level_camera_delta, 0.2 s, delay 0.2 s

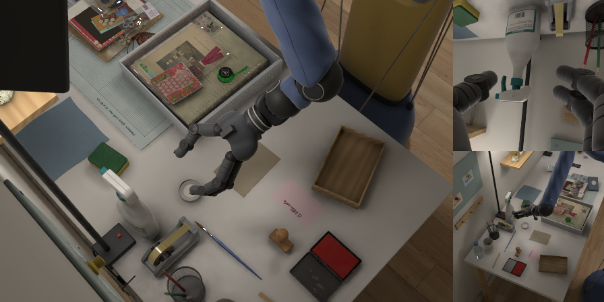R -120 1079 483, -76 56 -34, 43 4 -90, 77, tips 0 -54 177, 15 46 178, -15 46 178. Camera 1317, -4 90 44, 100 4 0

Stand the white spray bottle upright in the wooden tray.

R438506492485507522494t500506500i500500500m500500500
